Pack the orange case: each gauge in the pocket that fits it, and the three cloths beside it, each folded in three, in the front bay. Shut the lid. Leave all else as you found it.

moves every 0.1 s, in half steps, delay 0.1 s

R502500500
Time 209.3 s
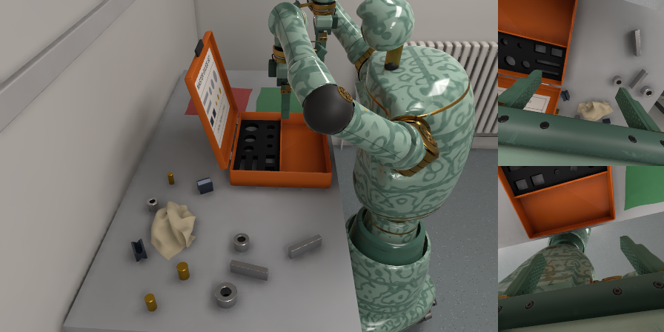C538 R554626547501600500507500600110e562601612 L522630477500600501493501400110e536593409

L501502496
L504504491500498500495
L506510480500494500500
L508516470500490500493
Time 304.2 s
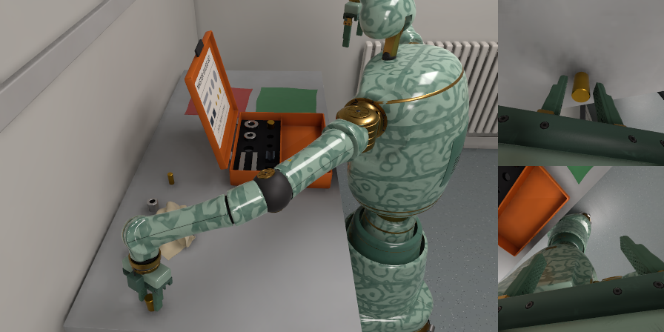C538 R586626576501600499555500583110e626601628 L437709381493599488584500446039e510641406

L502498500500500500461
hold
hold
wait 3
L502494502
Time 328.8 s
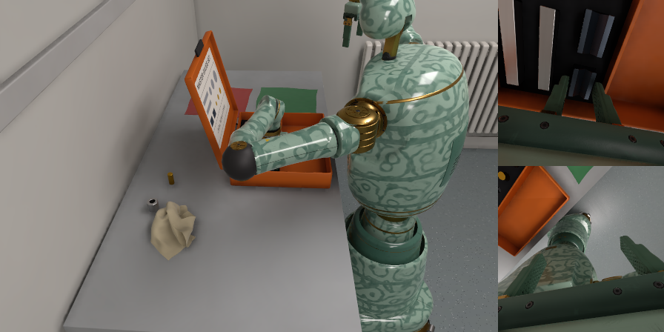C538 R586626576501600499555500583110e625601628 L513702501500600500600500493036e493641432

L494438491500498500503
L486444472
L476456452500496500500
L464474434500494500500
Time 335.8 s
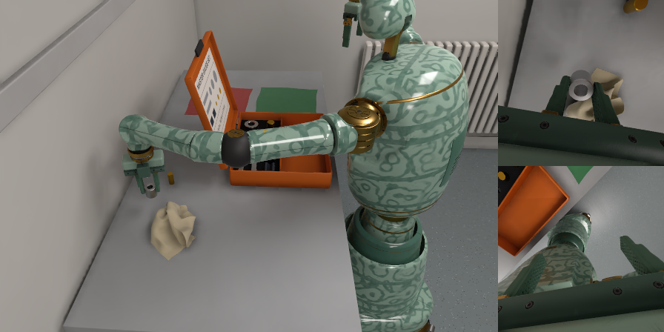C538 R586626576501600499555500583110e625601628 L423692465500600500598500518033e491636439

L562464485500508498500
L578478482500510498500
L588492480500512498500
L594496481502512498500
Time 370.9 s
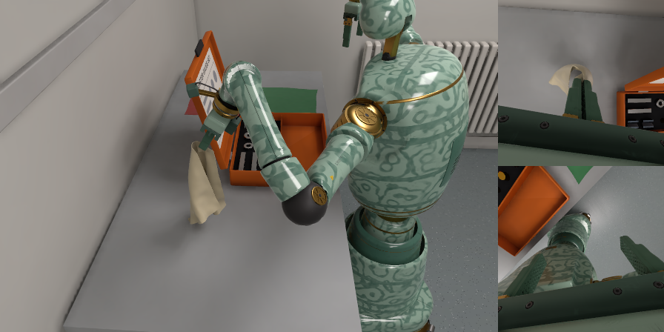C538 R586626575501600500555500583110e625601628 L470639447452587514528500596002e526638393

L544450524504510511500
L544452524504510511500
L541456522504510509500
L537460521504510509500
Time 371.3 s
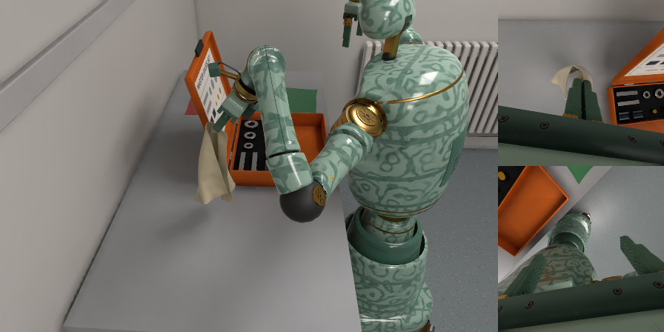C538 R586626575501600500555500583110e625601628 L480629452446581520535500594002e525636393

L532466518504508507500
L528470515501506506500
L523476512501506506500
L518482509
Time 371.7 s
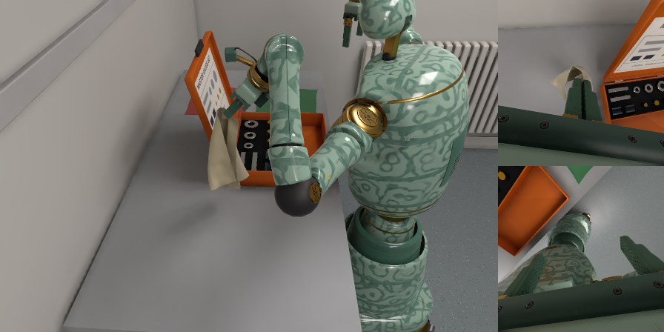C538 R586626575501600500555500583110e625601628 L486622455442578524539501592002e522634395

L513486505502502502500
L509490504500502502500
L505496503500502502500
hold
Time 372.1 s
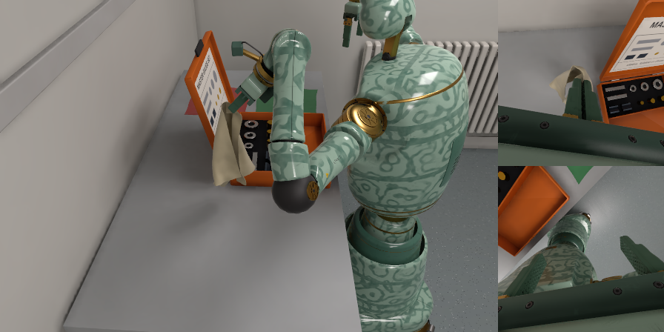C538 R586626575501600500555500583110e625601628 L488620457441577526541501591002e521632396

hold
hold
hold
hold
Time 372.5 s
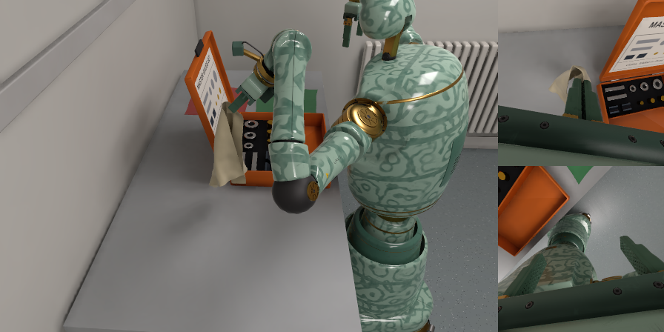C538 R586626575501600500555500583110e625601628 L488620457441577526541500591002e521633396

hold
hold
hold
hold
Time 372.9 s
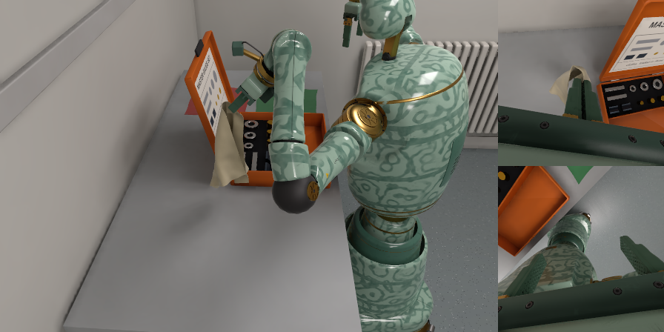C538 R586626575501600500555500583110e625601628 L488620457441577526541500591002e521633396

hold
hold
hold
hold
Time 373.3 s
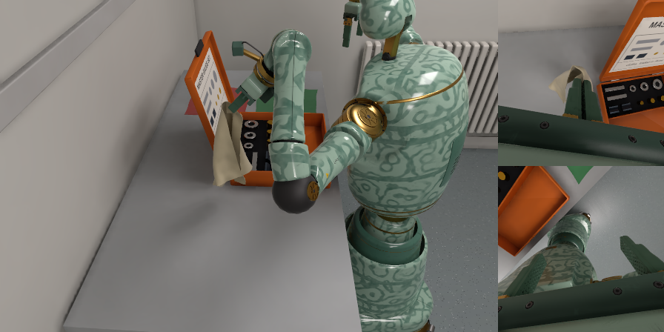C538 R586626575501600500555500583110e625601628 L488620457441577526541500591002e521633396

hold
hold
hold
hold
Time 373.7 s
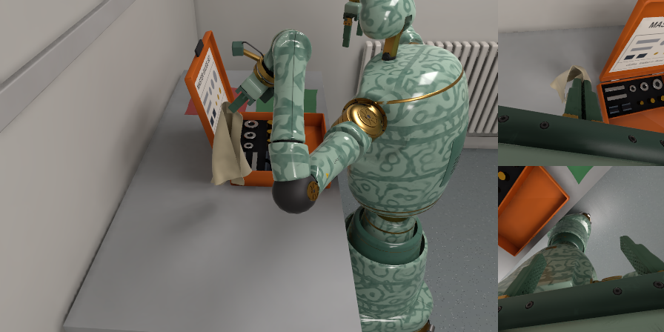C538 R586626575501600500555500583110e625601628 L488620457441577526541500591002e521633396

hold
hold
hold
hold
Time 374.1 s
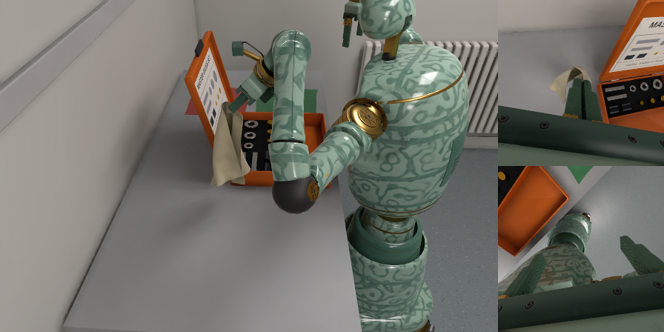C538 R586626575501600500555500583110e625601628 L488620457441577526541500591002e521633396

hold
hold
hold
hold
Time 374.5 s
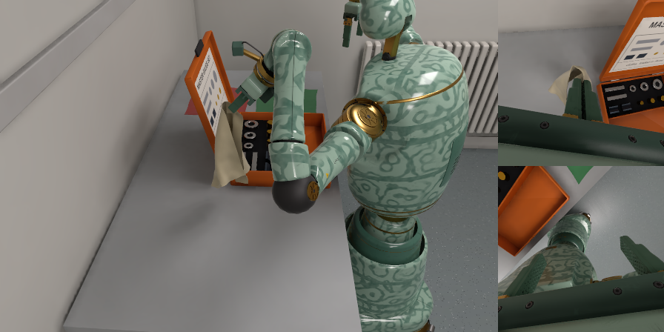C538 R586626575501600500555500583110e625601628 L488620457441577526541500591002e521633396

hold
hold
hold
hold
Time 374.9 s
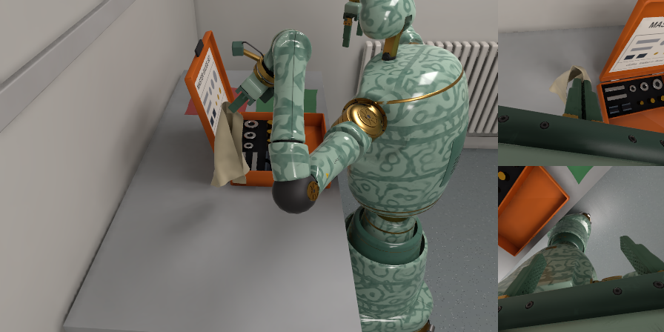C538 R586626575501600500555500583110e625601628 L488620457441577526541500591002e521633396

hold
hold
hold
hold
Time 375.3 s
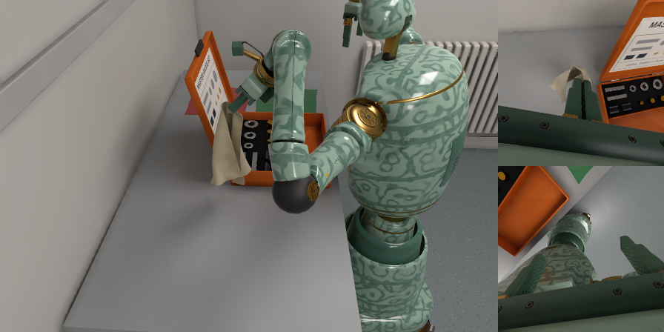C538 R586626575501600500555500583110e625601628 L488620457441577526541500591002e521633396

hold
hold
hold
hold
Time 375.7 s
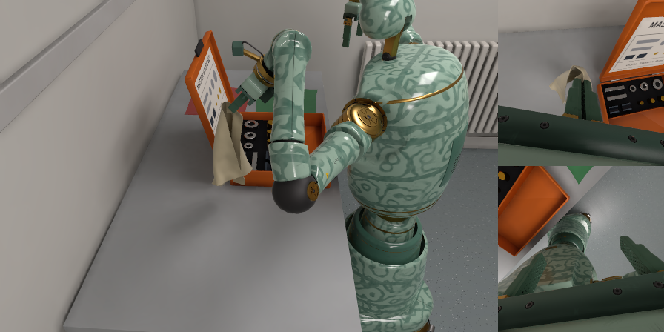C538 R586626575501600500555500583110e625601628 L488620457441577526541500591002e521633396

hold
hold
hold
hold
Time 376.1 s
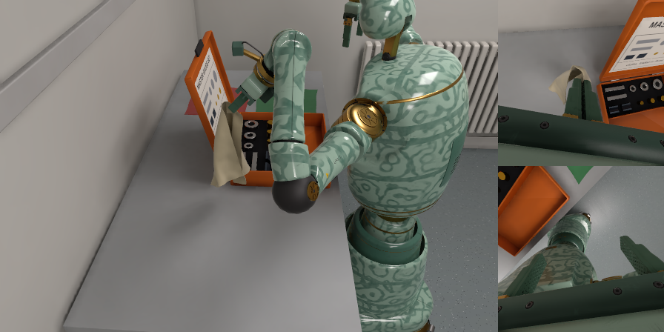C538 R586626575501600500555500583110e625601628 L488620457441577526541500591002e521633396

hold
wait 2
L498498500 B500499501
L496498503500502500500 B499498503
L493500507 B499498505
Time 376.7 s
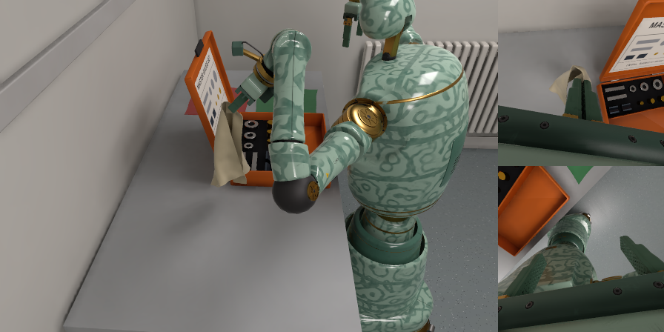C538 R586626576501600500555500583110e625601628 L488620457441577526541500591002e521633396

L492500510500504500500 B499497506
L486500511 B498495508
L484498513500504500500 B497494510
L485498517500506502500 B497494512
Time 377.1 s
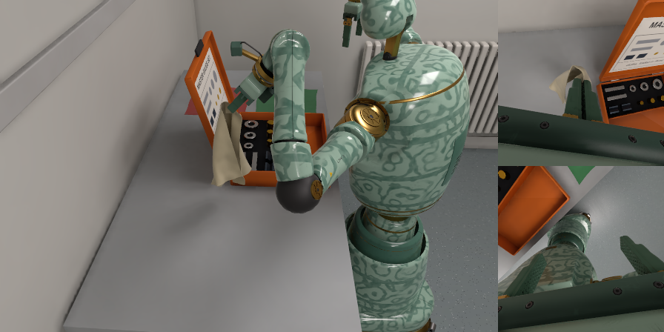C538 R586626576501600500553500585110e624601629 L488620457442577526541500591002e523632396

L481498518500506502500 B497493514
L475500519500506500500 B497492515
L474498524500508500500 B496491516
L475498526500508500500 B496490518
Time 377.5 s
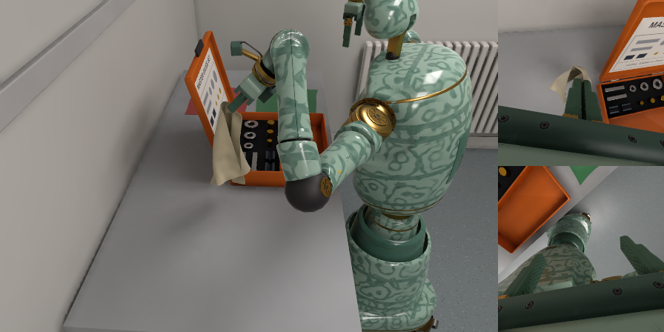C538 R585626576501600500550500587110e622601631 L488620457442577526542501591002e528631396

L473498526502508502500 B496489520
L469500527502510502500e490492510 B495489521
L467500529500510500500e486490513 B495488521
L469496529500510500500e483486516 B495488522
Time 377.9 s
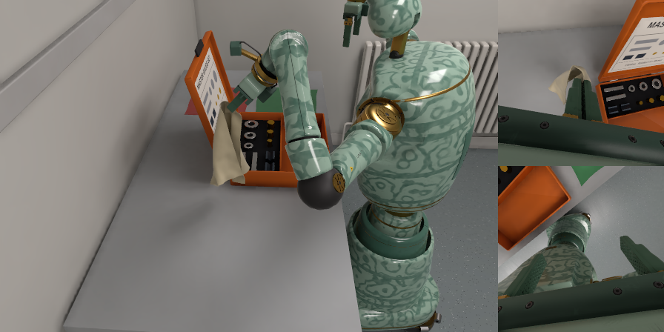C538 R585626577501600500545500589110e618601633 L488620458442577527543500591002e534630395

L466498533500510502500 B495487524
L464498534500510502500 B495487524
L464500534500510502500 B494486524
L464498534500510500500 B494486525
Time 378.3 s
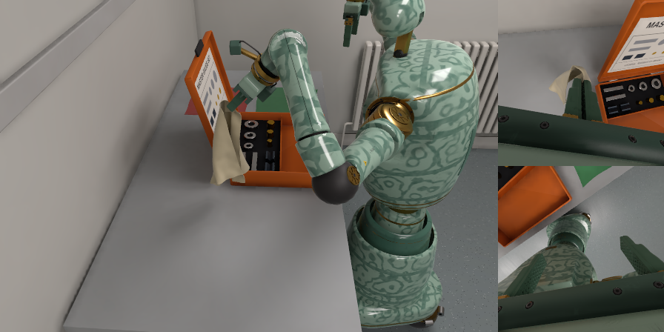C538 R584626577501600500539500592110e614601636 L487620459442577527543500590002e541627396

L464498534500510500500 B494486526
L464498534500512502500 B495487525
L464500534500512502500 B495486525
L464500534502510502500 B494486525
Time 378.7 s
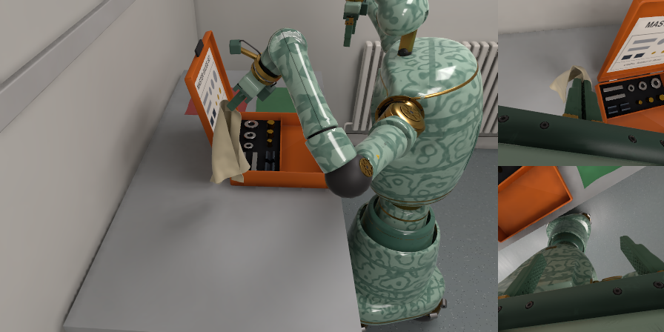C538 R583626578501600500532500595110e608601639 L487620459442577527544501590002e548625399

L464498536500510500500 B494486525
L466498533500510502500 B495487524
L466500531500510502500 B495487524
L466500531500510500500 B495488523
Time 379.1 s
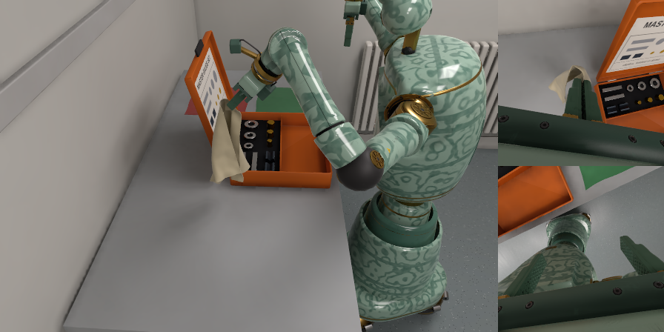C538 R583626579501600500525500597110e603601641 L487620460442577528544500590002e554624402

L470496531500510500500 B495488522
L471498528500508502500 B495489521
L471500526500508502500 B495489520
L473500526500508500500 B496490518
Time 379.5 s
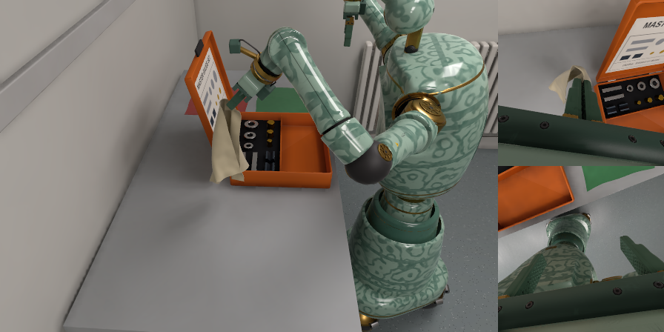C538 R582626579501600500519500598110e598601643 L487620460442577528544500590002e559623406

L476498523500508500500 B496491517
L478498521500506502500 B497491516
L481498518500506502500 B497492514
L483500518 B497493512
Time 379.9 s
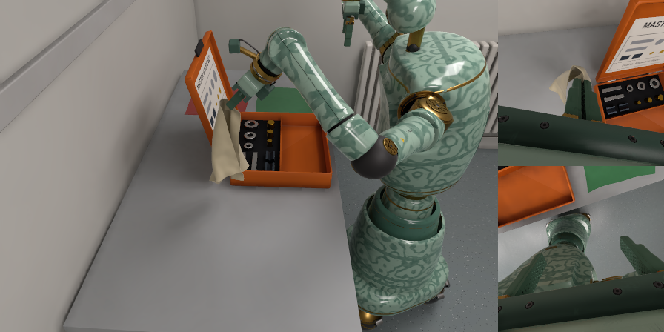C538 R581626579501600500514500599110e594601644 L487620461442577528544500590002e562622409

L485500515500504500500 B497494510
L488498511500504500500 B498495509
L492498510500504500500 B499496507
L493500506 B499497506
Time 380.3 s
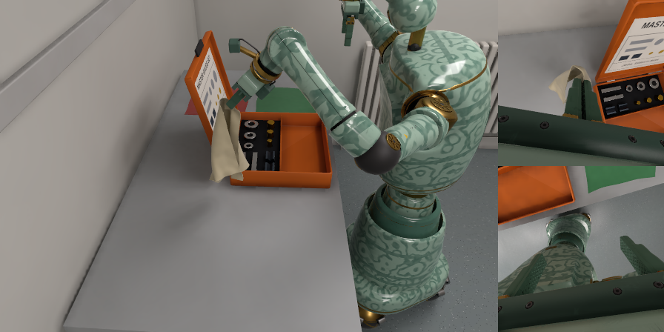C538 R581626580501600500511500599110e592601644 L487620461442577528544500590002e564621412

L497500505
L500498502
hold
hold
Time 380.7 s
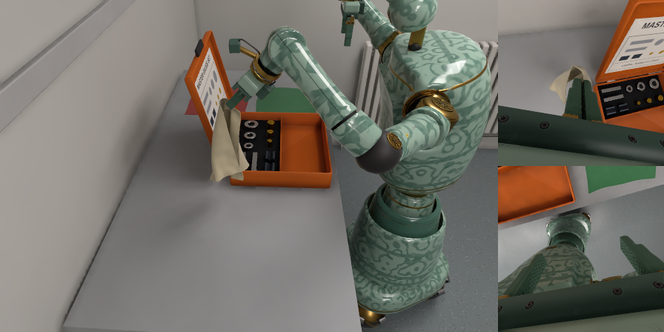C538 R581626579501600500510500599110e591601644 L487620461442577528544500590002e565621412

hold
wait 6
R500500500500502500500 L502498502
R500502500500504498500 L502496502500498500500
R498504500500508498500 L503494505
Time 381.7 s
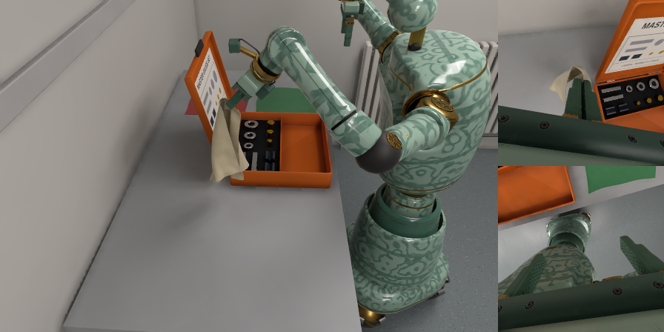C538 R581626579501600500511500599110e591601644 L487620461442577528544500590002e565621412

R496506499498510498495 L506494507500496500500
R494508499497514496500 L506492509500494500500
R492508500497516495495 L506490511500494500500
R489510498496520493500 L509488514500492500500
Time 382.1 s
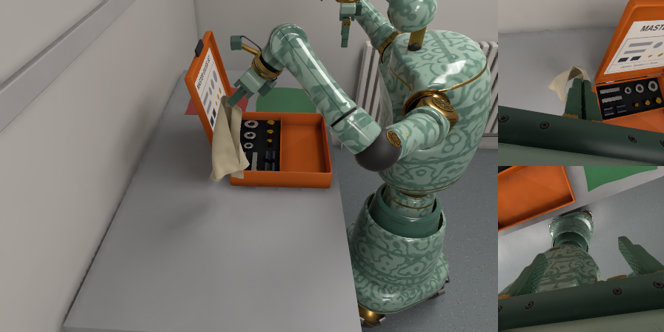C538 R580628579504600498519501598102e590602645 L488618463441577526540500591002e565620413

R487514498496524493495 L511486514500490500500
R485516499496528493500 L511484516500490502500
R485516499494530493496 L512482520500490502500
R485516497494530491500 L512482520500488500500
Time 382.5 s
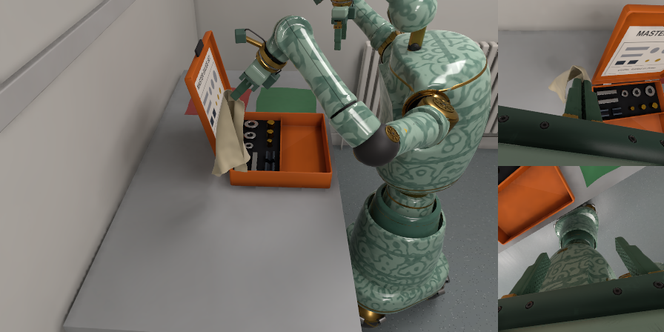C538 R577631579509599495537502593093e588606645 L490616466439576522534500594002e564618414

R485516497494530491495 L512482520500488500500
R483516495494530491500 L512484520500488500500
R483518495492530491496 L512486520500488500500
R483518495492528491500 L512486520500488500500
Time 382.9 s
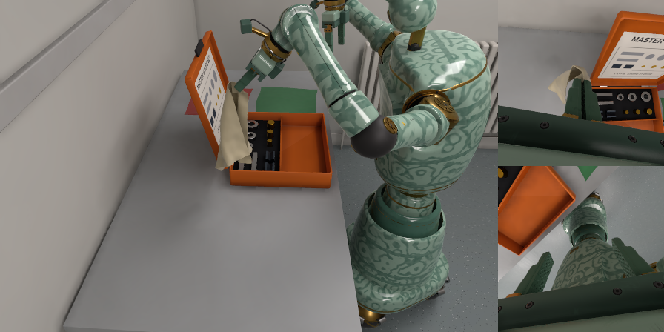C538 R573634578514598488557502582084e586611647 L492612470438576517526500597002e563614417

R484516493490528492496 L513486522500486500500
R484516491488528492500 L513488522500486500500
R482518491488526492497 L513490524500486500500
R482518489486526493500 L513492524500484500500
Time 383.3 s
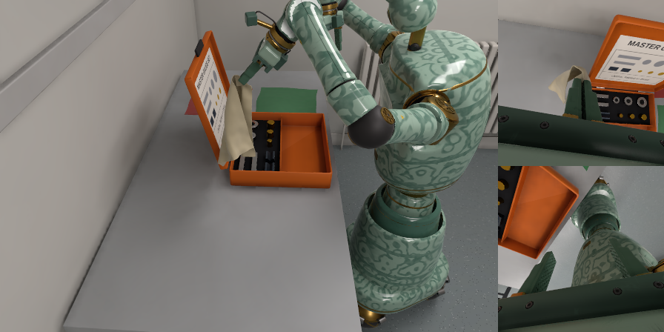C538 R569638577516596478573504569077e586617648 L494610475436576511516500599002e562611420

R481518488486526491496 L513492524498484500500
R483518487484526491500 L513492526500484500500
R483516487482524493496 L513494526500484500500
R481518486482524493500 L513496526500484500500
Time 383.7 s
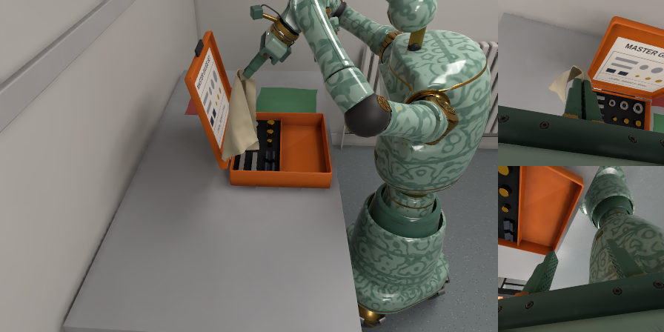C538 R565642574517592464584505553069e585624650 L497609480436577503505500600002e560607425

R480518484480524492497 L516496527500482500500
R480518484480524492500 L514498528500482500500
R480516484478524494497 L514498528500482500500e501472526
R478516482478524494500 L516500527500482500500e504468528
